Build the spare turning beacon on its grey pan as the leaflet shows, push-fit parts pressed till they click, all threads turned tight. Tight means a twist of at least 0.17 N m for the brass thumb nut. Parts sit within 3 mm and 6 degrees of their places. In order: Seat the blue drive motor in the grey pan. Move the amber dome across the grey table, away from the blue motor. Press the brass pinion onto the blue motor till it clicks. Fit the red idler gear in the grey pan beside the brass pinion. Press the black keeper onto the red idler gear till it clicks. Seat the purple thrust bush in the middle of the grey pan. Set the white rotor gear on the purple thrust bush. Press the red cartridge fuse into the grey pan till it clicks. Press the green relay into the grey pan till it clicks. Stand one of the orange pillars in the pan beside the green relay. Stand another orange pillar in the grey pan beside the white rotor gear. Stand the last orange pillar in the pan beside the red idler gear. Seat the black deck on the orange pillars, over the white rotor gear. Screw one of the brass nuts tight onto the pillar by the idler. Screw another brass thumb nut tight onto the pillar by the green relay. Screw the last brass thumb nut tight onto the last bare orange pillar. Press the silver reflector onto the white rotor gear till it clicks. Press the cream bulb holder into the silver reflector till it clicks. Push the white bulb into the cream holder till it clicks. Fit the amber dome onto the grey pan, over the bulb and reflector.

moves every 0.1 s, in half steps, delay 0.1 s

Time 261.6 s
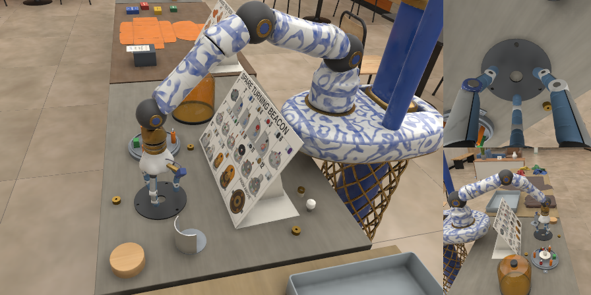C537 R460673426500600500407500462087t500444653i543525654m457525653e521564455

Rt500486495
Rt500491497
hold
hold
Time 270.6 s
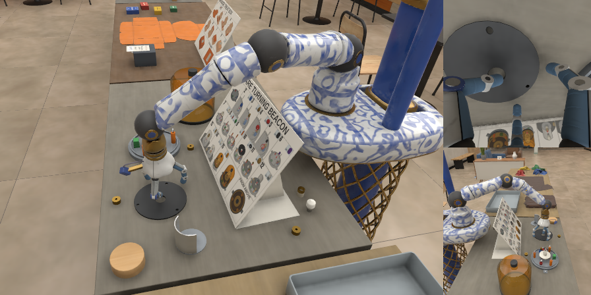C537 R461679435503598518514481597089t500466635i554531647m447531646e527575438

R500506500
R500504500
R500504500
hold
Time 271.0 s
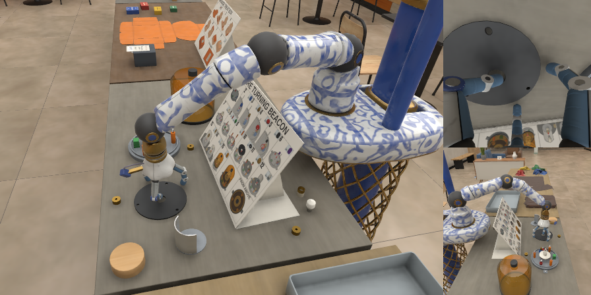C537 R461680435503598519514481597089t500466635i554531647m447531646e527576438

R500504500
hold
R499504502
hold
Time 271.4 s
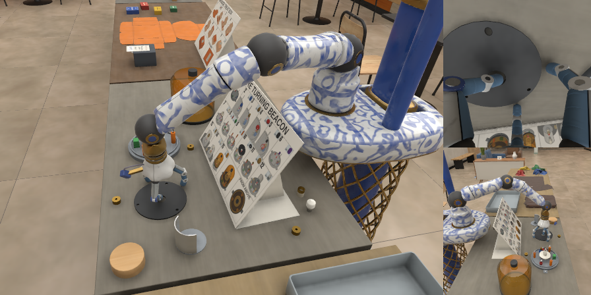C537 R461681435503598519514481597089t500466635i554531647m447531646e527577438

R500502500
R500504500
hold
R502506501
Ri499499500
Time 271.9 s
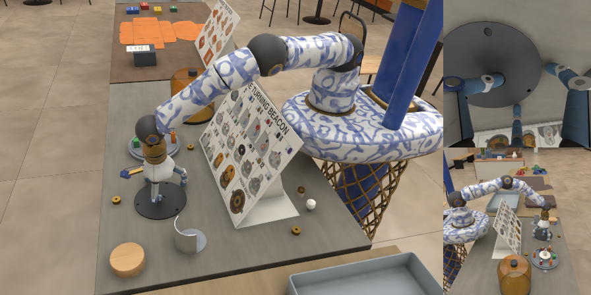C537 R461682435502598519514481597088t500467634i554531646m447531646e527577438

R502508501
Ri498498501
R500500500500500500500i497497501m500499501
Ri497496501
hold
Rt500500501i501500500
Ri501502499m500500499
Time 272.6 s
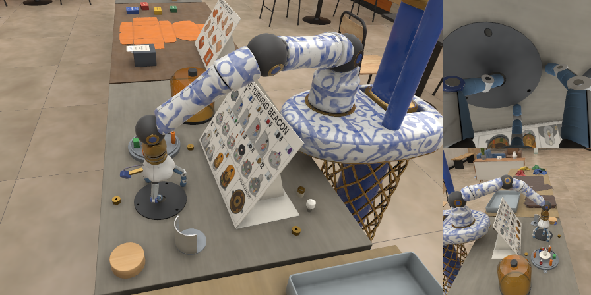C537 R461682435502598519514481597087t500467635i553530647m447531647e527577438

Ri502503499
Rt500499500i501501499
R501502503501500498500
R501504503i499499500
hold
R501504503
Ri499499501
Ri498498502
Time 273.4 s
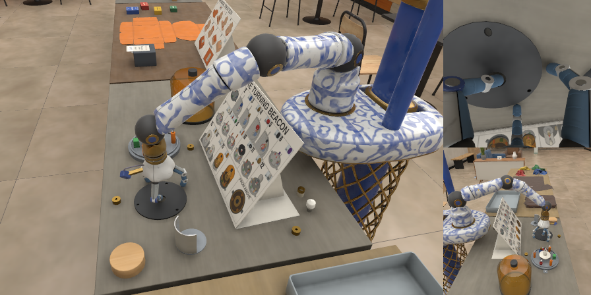C537 R461682435503598519514481597088t500467634i554531646m447531646e527578438

hold
Ri498498502
R502506501i496497501m502499500
Ri485491500m515492500
hold
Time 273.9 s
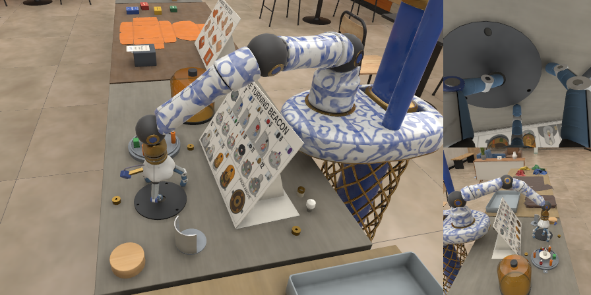C537 R461682435502598519514481597088t500467634i554531647m447531646e527577438

Ri487492501m514492500
Ri490494500m514491498
Rm513491498
Ri492495500m512491498
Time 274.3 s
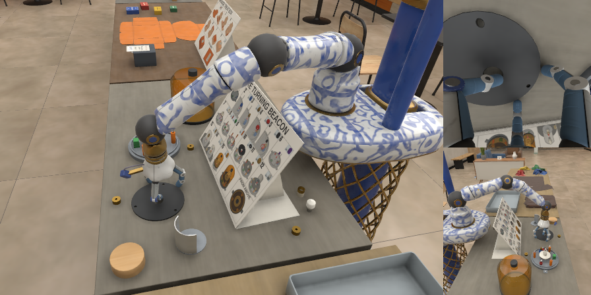C537 R461681436502598520514480597073t500466635i547527647m461524646e527577438

Ri494496501m508492500
hold
Rm501498501
Rm502497502
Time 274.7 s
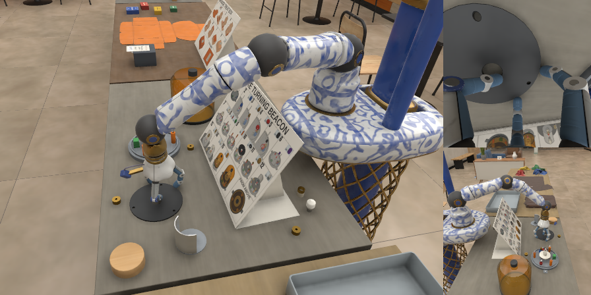C537 R461681436502598520514480597067t500465635i545526648m467520646e527577438

Rm502495502
Rm503494502
Ri496498499m503492501
Ri486492498
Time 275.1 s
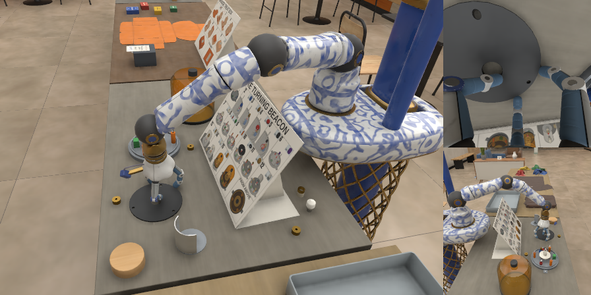C537 R461681436503598520514480597065t500466635i543525648m468520647e527578438

Rm501493501
Ri491493499m501495501
Ri497495500m500495501
Ri500496500
Ri501496500m499495500
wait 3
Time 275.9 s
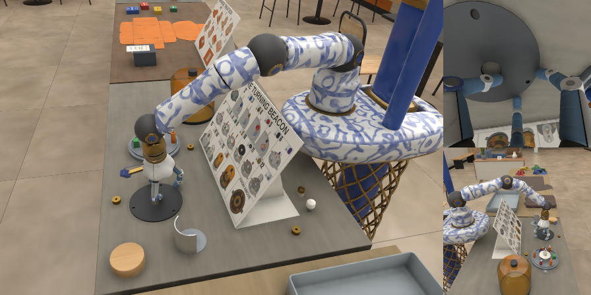C537 R461681436503598520514480597061t500466635i538523647m467519648e527578438

R501504498
R500494496497500501500
R495480485493500502500m500496500
R489470472486502503500i497497499m502497500
R485474460477504504500i496498499m501498500
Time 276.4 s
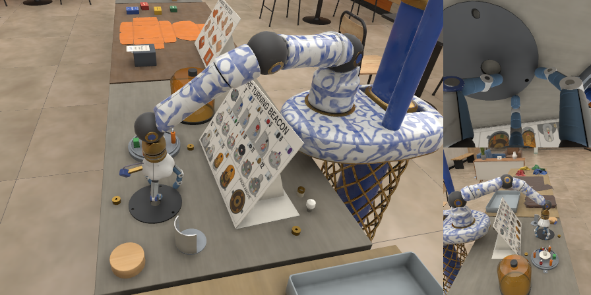C537 R461679434503598518514482597060t500466635i538520647m466515648e527576438

R483484453474504505500
R487492465482502504500
hold
R499500497
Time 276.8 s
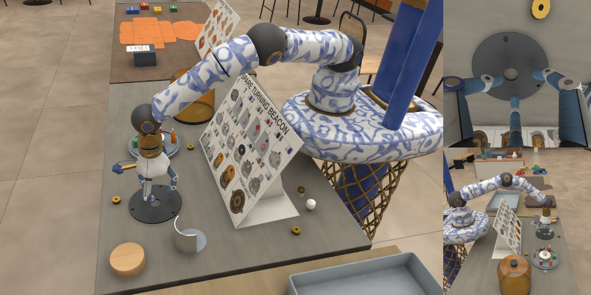C537 R458675426500600503516497599056t500466635i535518646m467513648e526572441

hold
hold
R500496500
R499494497498500499500
R498492495
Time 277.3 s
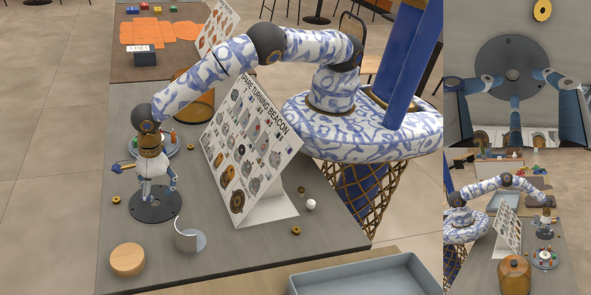C537 R457675425500600502516498599056t500466635i535518646m467513648e526572441

R496492494497502501500
R497494497
R501496498498500499500
R500498500
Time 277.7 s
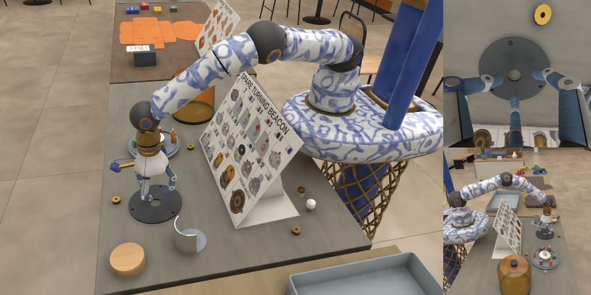C537 R457673424500600500517500599056t500466635i535518646m467513648e526571442

hold
hold
Rt500494503i505503501m494503501
Rt500473509i523514502m476516502
Rt500450505i544527494m458529494
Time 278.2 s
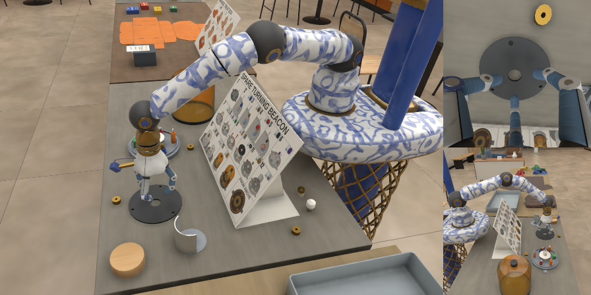C537 R457673424500600500517500599063t500462637i537520647m464515649e526571442

Rt500438490i546528487m450534483
Rt500453484i537523482m466523484
Ri521513486m477515484
Ri511507491m488508490
